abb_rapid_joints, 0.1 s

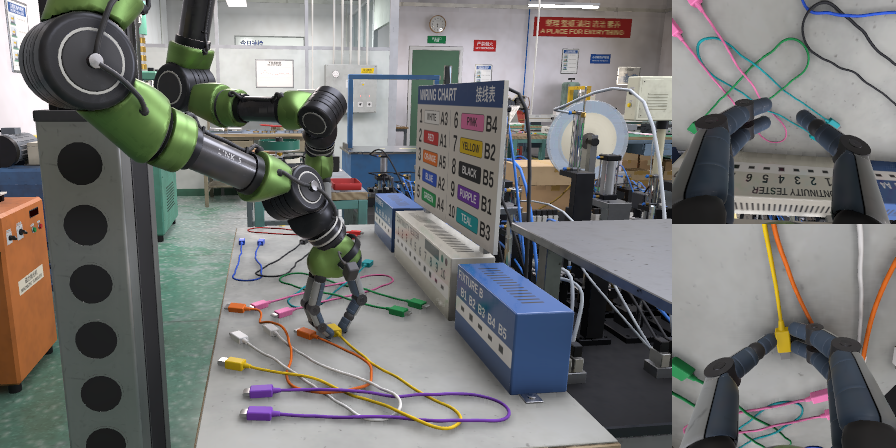R joints -34 -31 97 -22 -29 -148, 256 -126 17, -1 0 -100, -95 -30 1, 13, tips 0 -16 145, 12 13 147, -12 14 147. L joints -36 -24 113 -34 -112 -60, 259 160 133, 0 0 -100, 0 100 0, 27, tips 0 22 146, 12 -21 146, -12 -22 146. Torso joints 816. Base. Camera 147 -1000 383, 12 97 -22, 99 -13 0
T_ROB_R: MoveAbsJ [-33.8,-31.4,96.7,-21.8,-28.6,-148.0], vmax, fine, tool0;
T_ROB_R: g_MoveTo 12.6;
T_ROB_R: Set_thumb [0.0,-16.0,145.5];
T_ROB_R: Set_index [11.5,13.3,147.0];
T_ROB_R: Set_middle [-11.5,14.0,146.7];
T_ROB_L: MoveAbsJ [-36.3,-24.1,113.0,-33.7,-111.7,-59.9], vmax, fine, tool0;
T_ROB_L: g_MoveTo 27.0;
T_ROB_L: Set_thumb [0.0,22.4,145.6];
T_ROB_L: Set_index [11.5,-21.5,146.4];
T_ROB_L: Set_middle [-11.5,-21.9,146.4];
Set_torso [815.8];
Set_base [0.0,0.0,0.0];

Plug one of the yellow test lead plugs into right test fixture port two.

T_ROB_R: MoveAbsJ [-33.7,-31.5,97.3,-21.3,-29.0,-148.5], vmax, fine, tool0;
T_ROB_R: g_MoveTo 0.0;
T_ROB_R: Set_thumb [0.0,14.0,128.5];
T_ROB_R: Set_index [11.5,-7.7,136.0];
T_ROB_R: Set_middle [-11.5,-9.0,135.7];
T_ROB_L: Set_thumb [0.0,22.5,144.9];
T_ROB_L: Set_index [11.5,-21.4,146.4];
T_ROB_L: Set_middle [-11.5,-22.3,146.2];
Set_base [0.0,-0.1,0.0];
